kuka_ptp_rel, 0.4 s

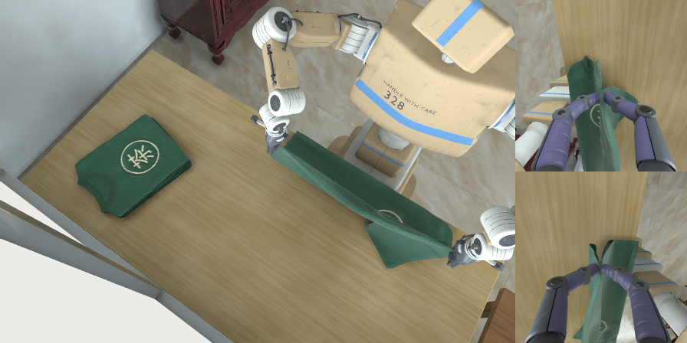R joints 125 34 -128 99 -75 33 -32, 372 -311 961, -18 0 -98, -98 0 18, 0, tips 0 -11 144, 0 6 144. L joints 125 34 -128 97 -75 33 -35, 377 317 958, -18 0 -98, 98 -1 -18, 0, tips 0 10 144, 0 -7 144. Torso joints 471. Base. Camera 906 -40 2117, -33 -22 -92, -56 83 1

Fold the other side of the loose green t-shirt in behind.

R: PTP_REL {A1 6.30, A2 0.98, A3 -2.15, A4 6.07, A5 0.10, A6 4.65, A7 2.83}
R: GRIP(0.0)
L: PTP_REL {A1 6.69, A2 0.97, A3 -2.70, A4 6.49, A5 0.55, A6 4.49, A7 3.16}
